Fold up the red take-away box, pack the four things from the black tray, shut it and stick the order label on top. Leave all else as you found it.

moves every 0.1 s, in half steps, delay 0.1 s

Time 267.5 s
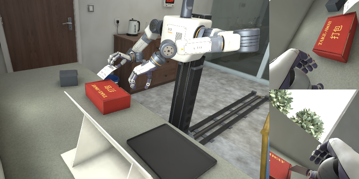C526 R471601541433556452455417468021t515528625i521564625m504563625r487564621l473566609e502614653 L513597459500600500599500489040t515481624i521426626m504426625r488425622l473424609e617534450

R498500494500502500500 L494502504500502500500
R498498466t500499500 L475506512500508500500
R498496436500504500500 L454510523500512500500
R495494420500506500500 L442512528500516500500
R493494417500506500500e499524398 L440514530500516500500
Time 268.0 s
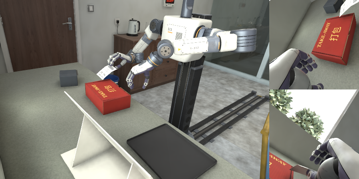C526 R471601535432556453454417468021t515527624i521564625m504563625r487564621l473566609e503617646 L509597461500600500599500484040t515481624i521426626m504426625r488425622l473424609e612535450

R495492418500506500500e498516402 L442512532500518500500
R497494420t500501500e502510406 L442512532500516500500
R497500422500504500500e508508412 L442512532500516500500
R497508426500504500500e507506424 L442512530500516502500
R496520438 L442512532500518502500
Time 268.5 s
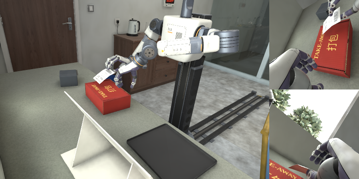C526 R470600515430556456453417470021t515528624i521564625m504563625r487564621l473566609e504622622 L494601468500600500596500471040t515481624i521426626m504426625r488425622l473424609e596537451

R497532452 L440512532500518500500
R502538472t501500501 L440512532500516500500
R505538490 L440512532500516500500e432516528
R508536503 L442512530500516502500
R512532507 L442512532500518500500
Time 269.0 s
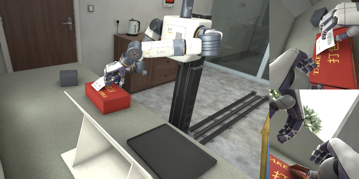C526 R470607505429556457452417471020t515528625i521564625m504563625r487564621l473566609e506623614 L480604476500600500590500457040t515481624i521426626m504426625r488425622l473424609e581542456

R513532509 L442512530500516500500
R511528509t499500500 L448512529500514500500
R508518507 L467508518500510502500
R504506502t499499500 L485504509
hold
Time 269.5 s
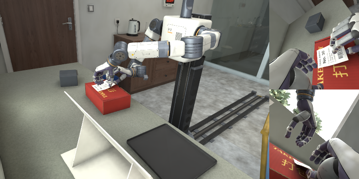C526 R472614507429556457452417471020t515528625i521564625m504563625r487564621l473566609e509625617 L467606483500600501584500446040t515481624i521426626m504426625r488425622l473424609e567548464

hold
hold
R502500494t500500499 L480518533498502498500t500497500i500504500m500504500r500504500l500502500
R505500488 L460538566496504496500t500495500i500505500m500505500r500505500l500504500e447512543
R505500490 L451554583496506496500e436516556
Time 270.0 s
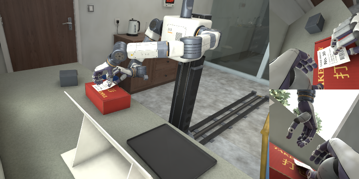C526 R473614507429556457452417471021t515527625i521564625m504563625r487564621l473566609e509625616 L466607484500600500584500446039t515481624i521427626m504426625r488426622l473424609e565548465

L455554571496504496500t500491498i500505499m500502499l500503500
L475550544t500499500i500501500m500501500
L491542519t500492498i500505499m500503499
L500526500t500503501i500498500m500500501
Lm500498501
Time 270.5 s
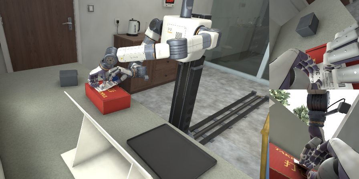C526 R473614506429556457452417471021t515527624i521564625m504563625r487564621l473566609e510625615 L457618498503600498582497443025t515473624i521434625m504432624r488430622l473428609e554553476

Li500495501
Rt501501500 Lt500504501i500494502m500496502
Lt500505501
Lt500506501i500493502m500495502
R498502498 Li501492502
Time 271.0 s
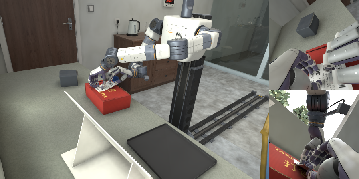C526 R473614506429556457453417471021t514527624i521564625m504563625r487564621l473566609e510625615 L457618498502600498582498443025t515473624i521434625m504433624r488430622l473428609e554554476

Rt501501501 Lt500505501m500495502
Li501492502
Rt500502500 Lt500499500i500491502m500495502
Lm500495502
R494504498
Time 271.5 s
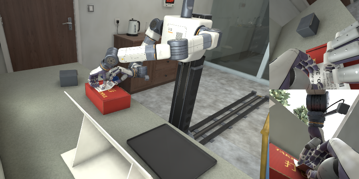C526 R474613506429556457453417471020t515529625i521564625m504563625r487564621l473566609e510625615 L458618498501600499582498443031t515478625i521433625m504432625r488430622l473428609e554554476

R492506497 Lt500498500i500490501m500495502
Lm500495502
hold
Li500490502
Lm500494503
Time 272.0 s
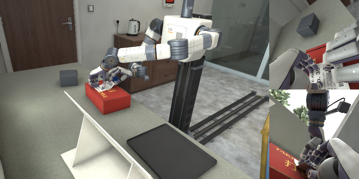C526 R473614505429556457453417471018t515530624i521564625m504563625r487564621l473566609e510625615 L458618498501600498582498443030t515476625i521431625m504431625r488430622l473428609e554554475

R504502502
R517500513e503504510
R533500524e509506521 Li500491501
R538496535e512508529
R531490548e511506541
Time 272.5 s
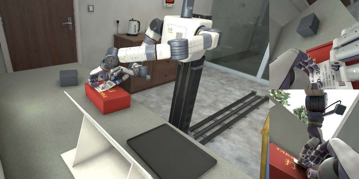C526 R477613508429556457453417471018t515530624i521564625m504563625r487564621l473566609e511625617 L458618498501600498582498443030t515476625i521431626m504431625r488430622l473428609e554554475

R505478571e496498562
R480468587e481486581
R464462596e470476590 Lm499494502
R462462596e470468594
R462462594e470462594 Lm499493502
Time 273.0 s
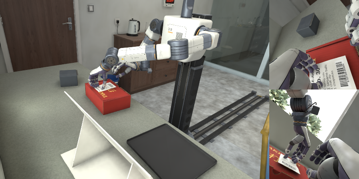C526 R478607525429556457452417471018t515530624i521564625m504563625r487564621l473566609e509624633 L458618498501600498582498443030t515476625i521430625m504431625r488430622l473428609e554554475

R467468580e475462583 Li500493501
R479480547e485474549
hold
R496502498 Li501493501
hold
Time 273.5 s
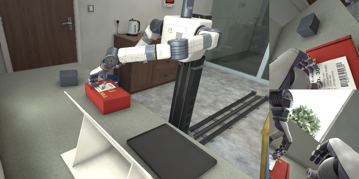C526 R473600541429556457453417471018t515530624i521564625m504563625r487564621l473566609e504617649 L458618498501600498582498443030t515476625i521430625m504431625r488430622l473428609e554554475

Li501494501
hold
R494500502t500491500i500510500m500510500r500510500l500510500 L500514500
R493492508t500479500i500521500m500522500r500521500l498521500 L500494500m500493502
R493486514t500471500i500529500m500528500r500529500l499527498 L510484505500500498500
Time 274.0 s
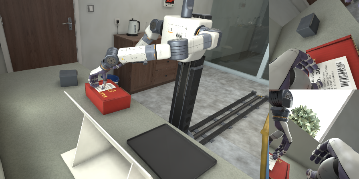C526 R472600541429556457453417471027t515526624i521568626m504568625r487569622l473571610e504617649 L458618498502600498582498443031t515476625i521429626m504430625r488430622l473428609e554554475

R497480518m500522500l500519497 L537488520504500504500i500498501
R499478520 L554502530505500508500i500505499m500503499e551482451
R501476520l501503499 L545522523i499506499m500506499
R499482516l500502499 L517530509m500506499
R497492510l500501500 L500524502i500502500
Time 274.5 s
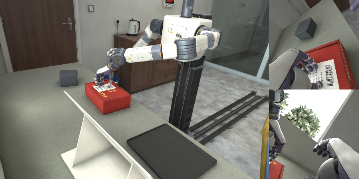C526 R472595545429556457453417471079t515500624i521594626m503594625r487595622l472595607e502614652 L465618502498600501582502443032t515476625i521429626m504428626r488430622l473428609e561551469

R496500504 L498512500i500501500m500502499
L500492500
L512482505
L535486522
Re500502500 L550504531e527478478
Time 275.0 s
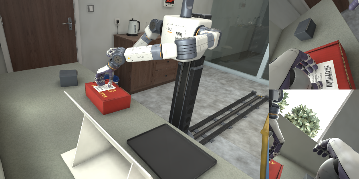C526 R471595546429556457452417471079t515499624i521594626m503594625r487595622l472595607e502613653 L466617503499600501582501443030t515476625i521430626m504431625r488430622l473428609e562550468

L538526525e517494487
L513532509e502506498
hold
L500520500
hold
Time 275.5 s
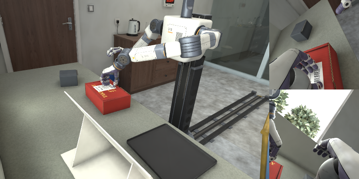C526 R472594546429556457453417471079t515499624i521594626m503594625r487595622l472595607e502614653 L472619507498600501582502443031t515476624i521430626m504431625r488430622l473428609e565547465

hold
L500500498t501499500
L498486496
L495488484496500494500
L494500472493500490500
L494518476
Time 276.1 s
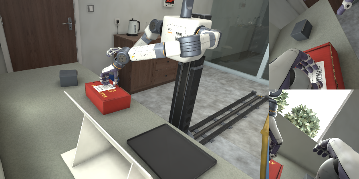C526 R471595546429556457452417471079t515499624i521594626m503594625r487595622l472595607e502614653 L472617505501600499582498443030t515476624i521430626m504431625r488430622l473428609e565547465

L497526488498500496500
L498522496
L500518496498500498500m500499501
L502502496
L499486492i500498501m500498501
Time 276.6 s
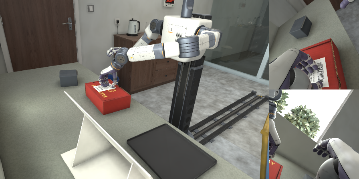C526 R472594546429556457453417471079t515499624i521594626m503594625r487595622l472595607e502614653 L471618503503600498582496443029t515476624i521432625m504432625r488430622l473428609e564548467

L475486480e483496513
L454494469e468512526
L459516477
L481528489
L496522498m500501500
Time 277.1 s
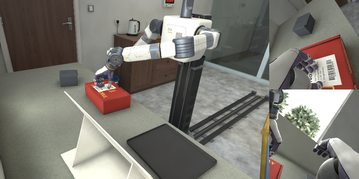C526 R471595546429556457452417471079t515499624i521594626m503594625r487595622l472595607e502614653 L465618499504600498582495443029t515476624i521432625m504431625r488430622l473428609e560550470

Lm500499501
hold
Li499497500m500498501
L502520494
L502520494i499495501
Lm500497502
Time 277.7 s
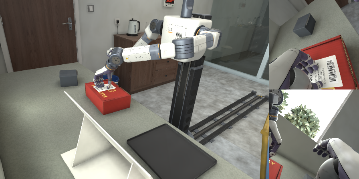C526 R472595546429556457452417471079t515499624i521594626m503594625r487595622l472595607e502614653 L465618499503600498582496443028t515476624i521433624m504432624r488430622l473428609e559551470

L502508494t500512500i500482501m500484502r500488500l500488500
L502488496t500524500i499466499m501470501r500477500l500480499
L505460490t500524500i499461497m501468500l500481498
L515430483500496500500i500477497m501472497r500485499e521450481
L534418464500492502500i501500500m500495499l500495498
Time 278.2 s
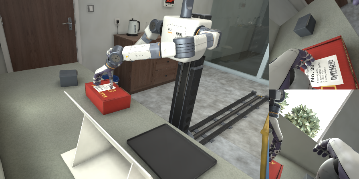C526 R471595546429556457452417471079t515499624i521594626m503594625r487595622l472595607e502614653 L465614498504600497582495443082t515498625i520398624m505403626r488409622l472408608e560549470

L558436444500488502500i501510502m499505500r500497500
L569456426502486502500m499509501
L573464421502486502500i500505501e589472450
L571464422502486502500
L573462425502484502500
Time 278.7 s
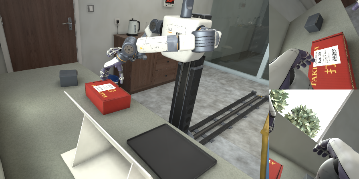C526 R471595546429556457452417471079t515499624i521594626m503594625r487595622l472595607e502614653 L480600483502600498588498452081t515501624i521405625m504405625r488405622l473406607e576539459

L573462425502484502500
L573462423502484502500e588484474
L558470438502488502500
L532484466
hold
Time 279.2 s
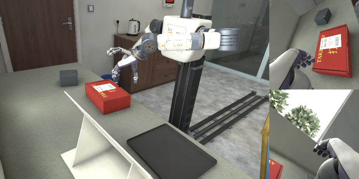C526 R472595546429556457452417471079t515499624i521594626m503594625r487595622l472595607e502614653 L496592466499600500593501463081t515501624i521406625m504405625r488405622l473406607e598535452

hold
hold
hold
hold
hold
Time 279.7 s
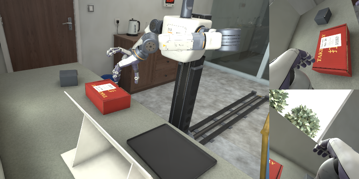C526 R471595546429556457452417471079t515499624i521594626m503594625r487595622l472595607e502614653 L496592466500600500593500463081t515501624i521406625m504405625r488405622l473406607e599535451

hold
hold
hold
hold
hold
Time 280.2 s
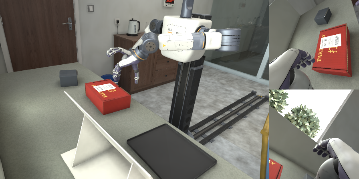C526 R471595546429556457452417471079t515499624i521594626m503594625r487595622l472595607e502614653 L496592466500600500593500463081t515501624i521406625m504405625r488405622l473406607e599535451

hold
hold
hold
hold
hold
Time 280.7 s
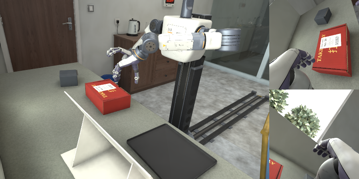C526 R471595546429556457452417471079t515499624i521594626m503594625r487595622l472595607e502614653 L496592466500600500593500463081t515501624i521406625m504405625r488405622l473406607e599535451

done
